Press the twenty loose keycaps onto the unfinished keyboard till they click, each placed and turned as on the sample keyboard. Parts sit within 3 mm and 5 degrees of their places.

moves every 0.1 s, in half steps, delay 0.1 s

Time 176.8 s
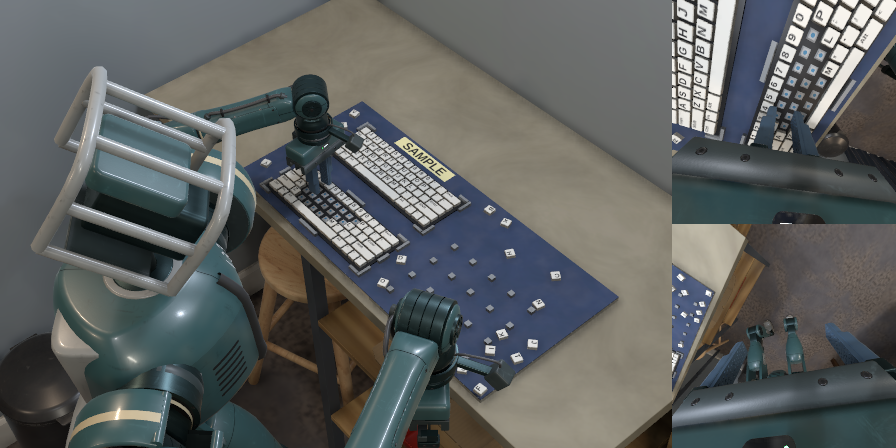C546 R512779424500600499495499400110e477735358 L475838590499600500441500419022e404799586

L566488375497426500500e584492534
L568492377497424500500
L564494381497428500500
L545496413497446500500
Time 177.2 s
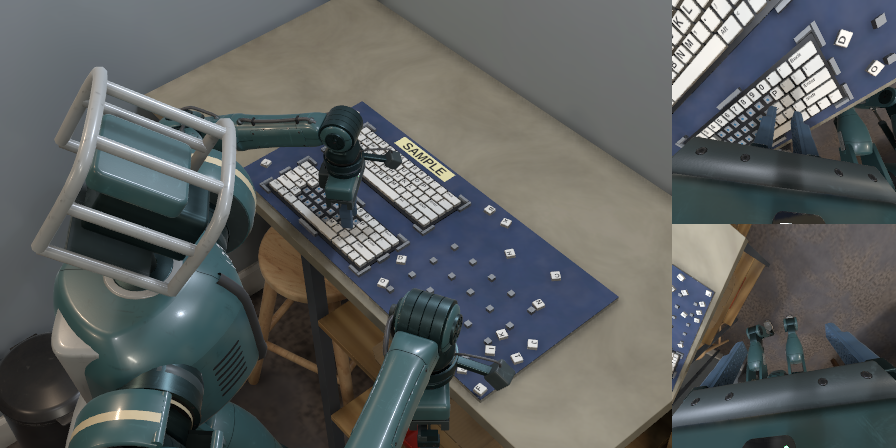C546 R512780424500600499495499400110e477735358 L489836565499600501490501401022e424794593

L528498445497466500500e556454521
L520500464498478499500e544448516
L518500466498480499500e542442515
L518500466497480500500e540462508
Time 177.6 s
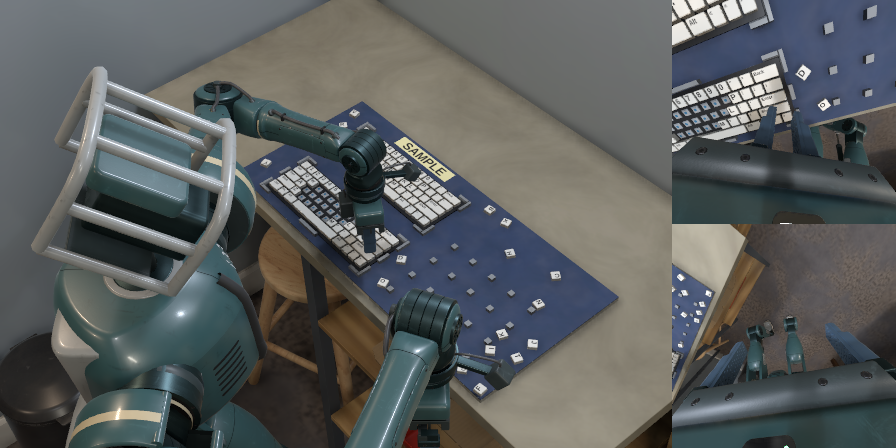C546 R512780424500600499495499400110e477735358 L495836554499600501514501401022e435783597

L517500467497480500500e539496497
L519502469498480499500e533542486
L526502454500472500500e547586469
L538504433500460500500e568614448
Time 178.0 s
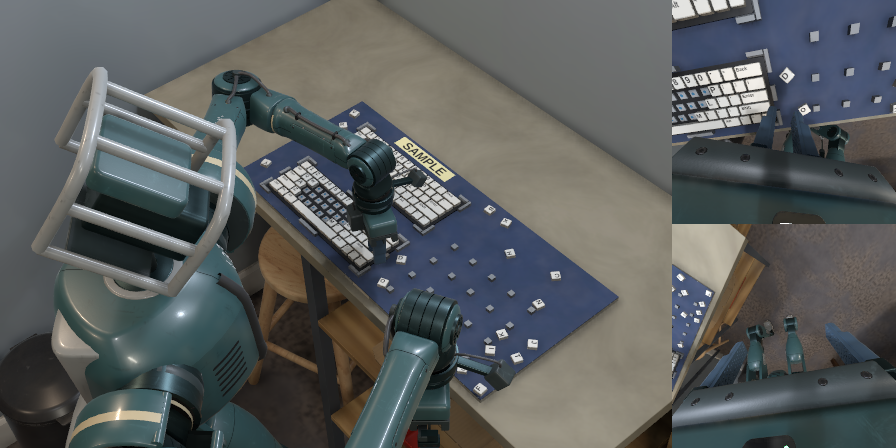C546 R512779424500600499495499400110e477735358 L498836547499600500529500404022e444790595

L547504417500450500500e588600433
L553506401500440500500e604566430
L559508387500432500500e615534427
L565512380500428500500e617514424
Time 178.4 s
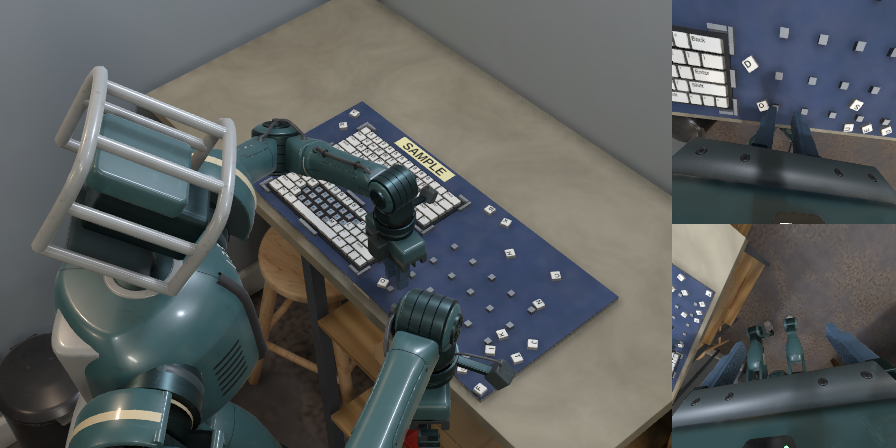C546 R512780424500600499495499400110e477735358 L508837528499600500563501422022e465806580

L565514380500426500500e610496420
L557514396500436500500e589486432
L543512418498450499500e565482445
L528510448498466499500e538486467
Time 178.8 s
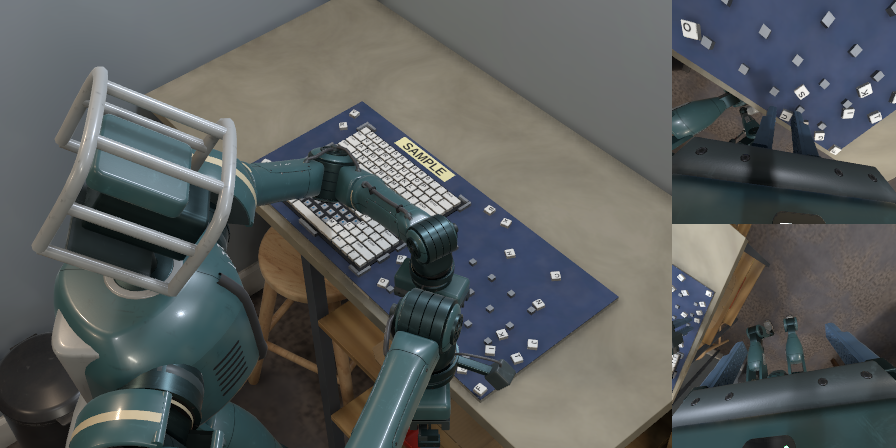C546 R512780424500600499495499400110e477735358 L521840506499600502592502460022e484804565

L516506472498480499500e521488484
L506504490
hold
L500500500
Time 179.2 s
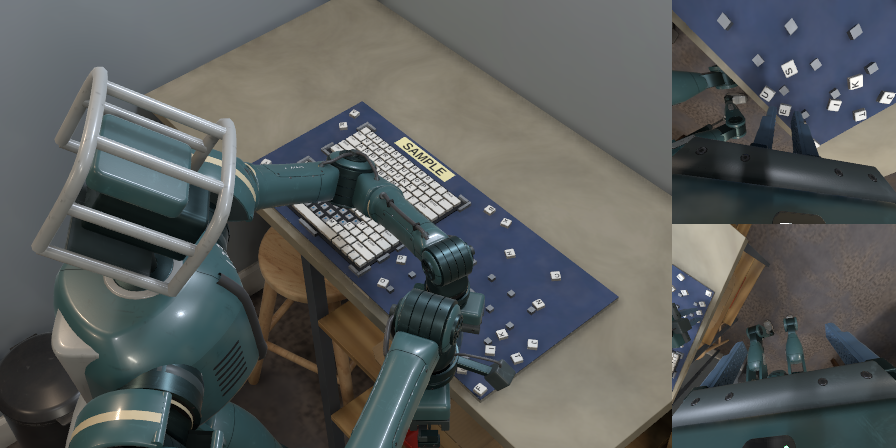C546 R512780424500600499495499400110e477735358 L524841500500600502596501472022e487802563

hold
hold
L500512500
L501520498
L500518500
